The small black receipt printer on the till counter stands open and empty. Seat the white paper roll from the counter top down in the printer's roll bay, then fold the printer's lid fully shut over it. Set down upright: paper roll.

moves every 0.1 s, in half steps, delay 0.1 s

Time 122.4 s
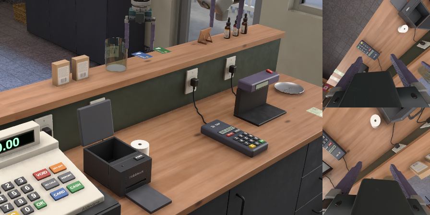C525 R484653700500600500400500501080e454591746 L557620670500600500400500501080e605579692

hold
R501506492498504502500
R500514482494510503500
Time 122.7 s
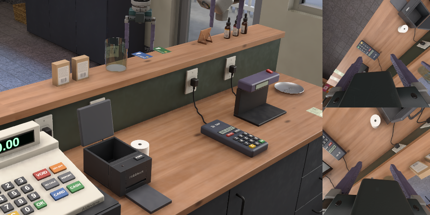C525 R484653700500600500400500501080e454591746 L557620670500600500400500501080e604579692

R502522468487518507500
R501530458483526510500
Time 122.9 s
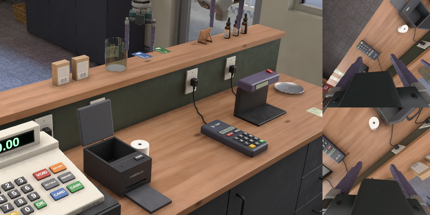C525 R484654697498600497400498506080e454594746 L557620670500600500400500501080e604579692

R504536450483530512500
R502538446481532512500
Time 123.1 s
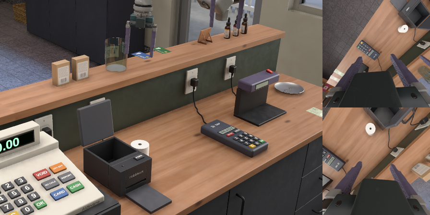C525 R485657694495600492401496513080e456599744 L557620670500600500400500501080e604579692

R502536446479532512500
R502536448479532512500
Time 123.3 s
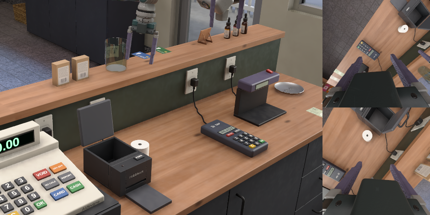C525 R485661688490599487403493524080e459606741 L557620670500600500400500501080e604579692

R502536448481532512500
R500536448480532514500
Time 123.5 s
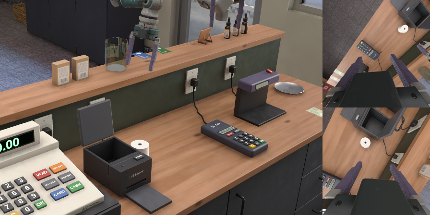C525 R485665683484597481407492536080e462611739 L557620670500600500400500501080e604579692

R500536450478530514500
R502536450479530512500
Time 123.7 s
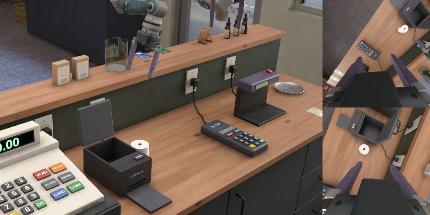C525 R485669676475594476414490550080e466617736 L557620670500600500400500501080e604579692

R502536450479530512500
R500534450481532512500
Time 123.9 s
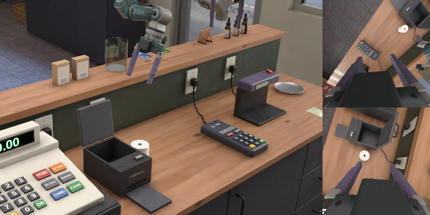C525 R486673671469591472420491560080e470621733 L557620670500600500400500501080e604579692

R500534450480532514500
R500534450478530514500
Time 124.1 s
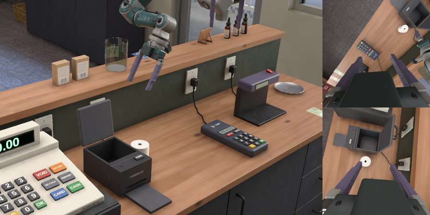C525 R486677666462588471428492569080e476624730 L557620670500600500400500501080e604579692

R500536452479530512500
R499534456481530510500
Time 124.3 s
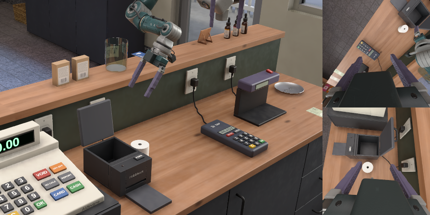C525 R486680660454583469437494577080e482627727 L557620670500600500400500501080e604579692

R500528462483524508500
R501520472487518507500
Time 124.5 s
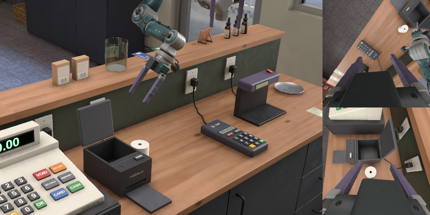C525 R486684656448580469445497584080e488629723 L557620670500600500400500501080e604579692

R500512484491510505500
hold
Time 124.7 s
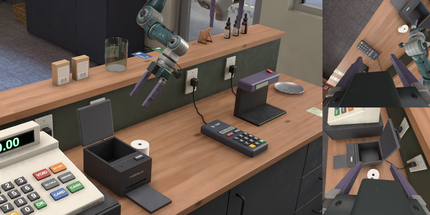C525 R486685654445578469450499586080e493630721 L557620670500600500400500501080e604579692

R498502500
hold
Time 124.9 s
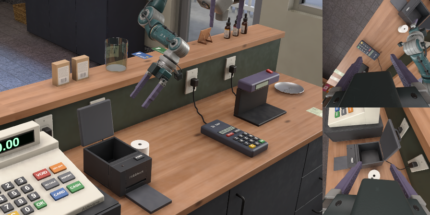C525 R486686653444576468451500587080e494630720 L557620670500600500400500501080e604579692

hold
R500502500
R500508500e498506496 L500508500e500508500
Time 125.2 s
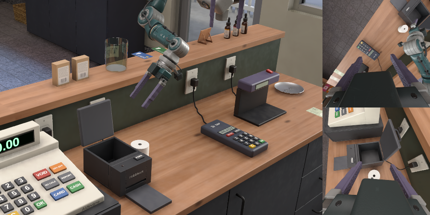C525 R486686653444576468451500587080e494630720 L557620670500600500400500501080e605579692

R500520500e498518496 L500522500e500522500
R498534502e500534498 L500534500e500534500
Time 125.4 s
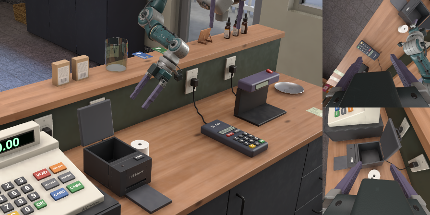C525 R486687653444576468451500587080e494630720 L557620670500600500400500501080e605579692

R500546500e504542498 L500544500e502542500
R500554500e506544499 L500552500e502548500
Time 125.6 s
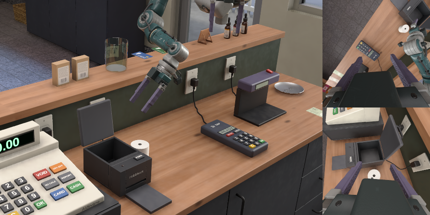C525 R486691653444576468451500587080e494633720 L557625670500600500400500501080e605583692

R500548500e504542498 L500548500e502546500
R500542500e500540498 L500542500e500542500
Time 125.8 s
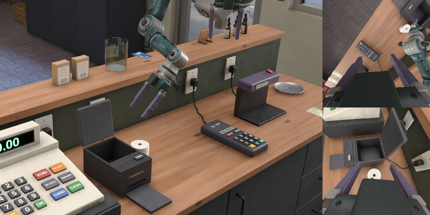C525 R486697653444576468451500587080e494638720 L557631670500600500400500501080e605588692

R502540500e500540498 L500542500e500542500
R500538500e500540498 L500538500e500540500
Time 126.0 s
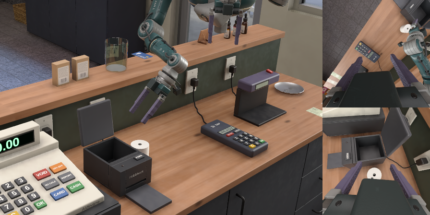C525 R486701653444576468451500587080e495642720 L557635670500600500400500501080e605592692

R500540500e500540500 L500538500e500538500
R500536500e500540498 L500536500e500538500
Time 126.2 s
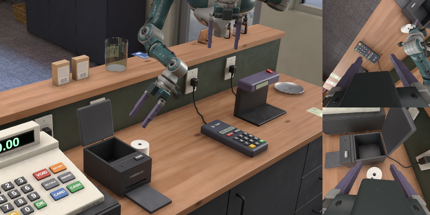C525 R486705653444576468451500587080e495646720 L557638670500600500400500501080e605597692

R500536500e500540498 L500538500e500538500
R500540500e500540498 L500540500e500540500
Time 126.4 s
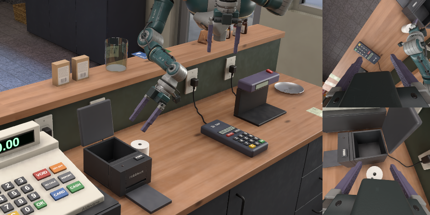C525 R486708653444576468451500587080e494650720 L557642670500600500400500501080e605601692

R500540500e500540498 L500540500e500540500
R500540500e500542500 L500540500e500540500
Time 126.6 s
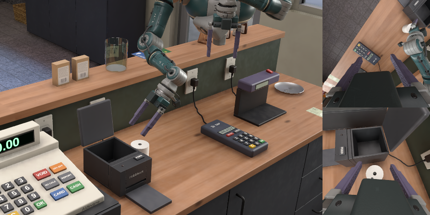C525 R486714653444576468451500587080e494655720 L557647670500600500400500501080e605605692

R500538500e500542500 L500538500e500540500
R500530502e496540500 L500530500e498534500
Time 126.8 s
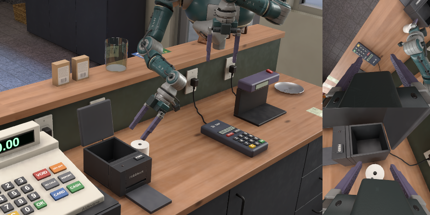C525 R486718653444576468451500587080e494659720 L557652670500600500400500501080e605609692

R500516500e496526500 L500516500e498520502
Re498510498
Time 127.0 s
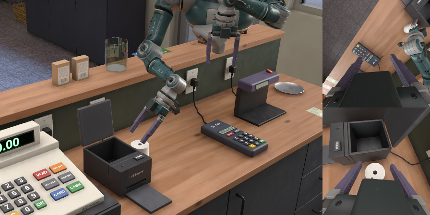C525 R486721653444576468451500587080e494663720 L557654670500600500400500501080e605613692

R500500500500502500500
hold
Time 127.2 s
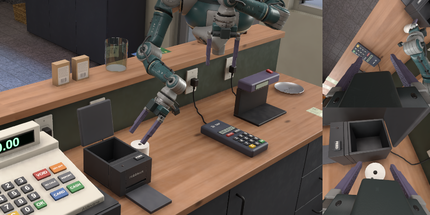C525 R486721653444577468451500587080e494665720 L557654670500600500400500501080e605614692

R500502500
L500502500
R500506500
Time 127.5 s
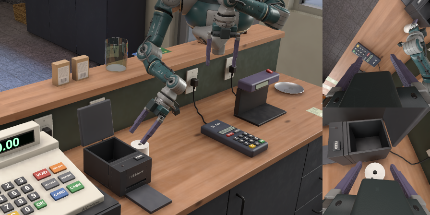C525 R486721653444577469451500587080e494664720 L557654670500600500400500501080e605613692

R498526500
R498548500
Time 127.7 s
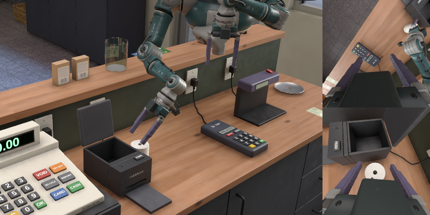C525 R486721653444577469451500587080e494664720 L557654670500600500400500501080e605614692

R500562500
R500564500
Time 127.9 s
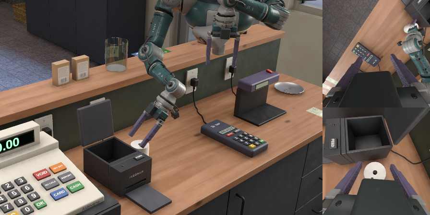C525 R485724653444576469451500587080e496665720 L557655670500600500400500501080e605614692

R500556500
R500538500
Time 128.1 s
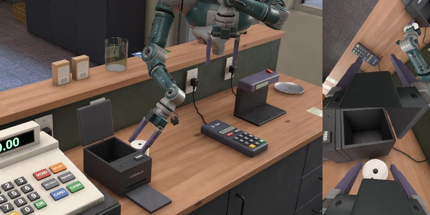C525 R485733653443576469452500587080e500665719 L557655670500600500400500501080e605614692

R502520500
hold
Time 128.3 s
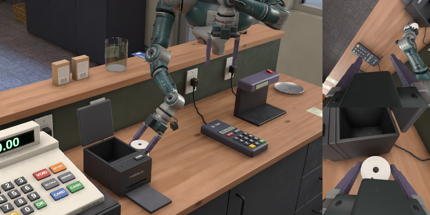C525 R485737653443576469452500587080e503665718 L557655670500600500400500501080e605614692

hold
R498500500500500500473
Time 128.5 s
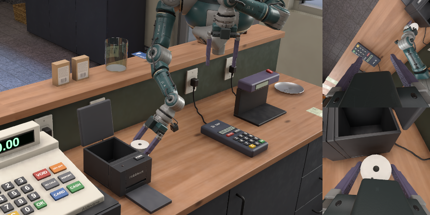C525 R486738653444576469451500587080e503665718 L557655670500600500400500501080e605614692

hold
hold
hold
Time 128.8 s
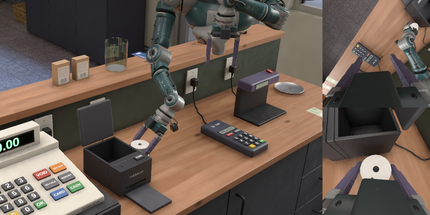C525 R485738653444576469451500587080e503665718 L557655670500600500400500501080e605614692

hold
hold
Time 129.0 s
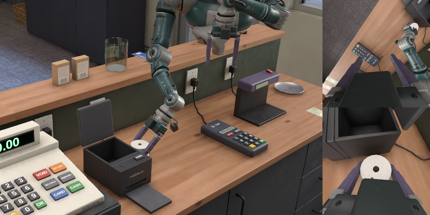C525 R486738653444576469451500587068e503665718 L557655670500600500400500501080e605614692

hold
hold
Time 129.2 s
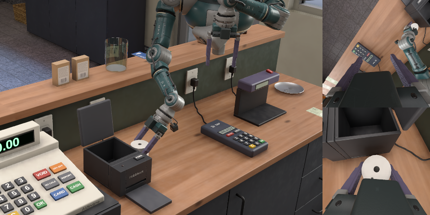C525 R485738653444576469451500587064e503665718 L557655670500600500400500501080e605614692

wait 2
R500480500
R500458500
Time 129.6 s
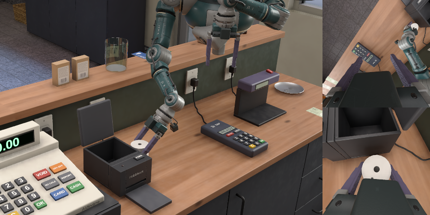C525 R485738653444576469451500587064e503665718 L557655670500600500400500501080e605614692

R498432498500498500500
R498418496500496500500
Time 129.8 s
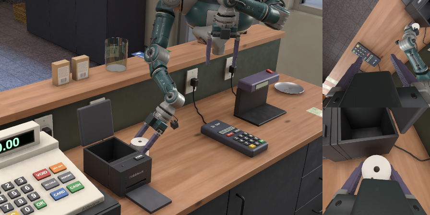C525 R486734653444577469451500587064e500666719 L557655670500600500400500501080e605614692

R495406493500494500500e454484501
R487404486502494500500e457478493
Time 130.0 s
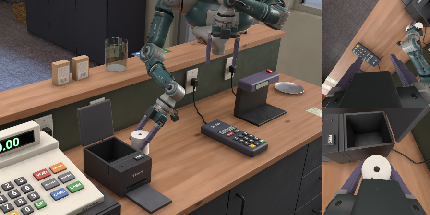C525 R485725653445577468450500587064e495665721 L557655670500600500400500501080e605614692

R471412471502490500500e461472485
R455432453500486500500e468468482
